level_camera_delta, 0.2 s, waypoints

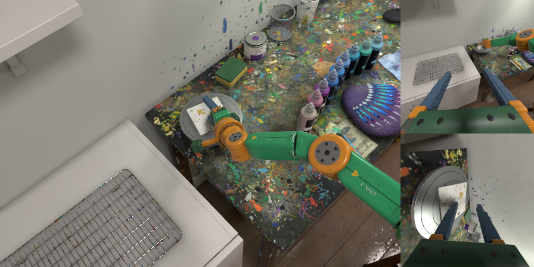R -44 769 572, -32 48 82, -18 -88 45, 46. L 17 538 21, -34 47 81, 91 -3 41, 80. Camera 868, -7 84 54, 100 9 0

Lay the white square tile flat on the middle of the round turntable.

R503483494500500500519 L499501502
